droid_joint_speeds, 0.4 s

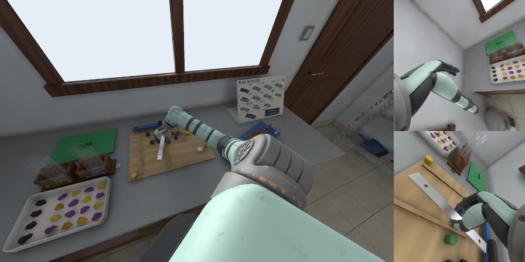R joints 22 38 -4 84 84 -86 -14, 499 -331 870, -2 -3 -100, 73 68 -4, 17, tips 13 23 104, 20 53 105, 5 53 105. L joints 13 130 20 107 143 -83 56, 387 327 1344, 0 0 -100, -100 0 0, 81, tips 13 10 103, 18 -89 104, 3 -90 105. Torso joints 319. Base. Head -52 44. Camera 71 -65 1450, 40 -57 -72, -79 -62 4

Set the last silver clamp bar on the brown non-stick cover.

[-0.62, 0.31, 0.34, 0.49, 0.07, 0.06, 0.31, 0.96, 0.000, 0.000, 0.000, 0.000, 0.000, 0.000, 0.000, 0.000, 0.000, -0.01, 0.00, 0.00, 0.00, 0.00, 0.00, 0.00, 0.00, 0.000, 0.000, 0.000, 0.000, 0.000, 0.000, 0.000, 0.000, 0.000, 0.000, 0.000, 0.000, 0.000, 0.00, 0.00]
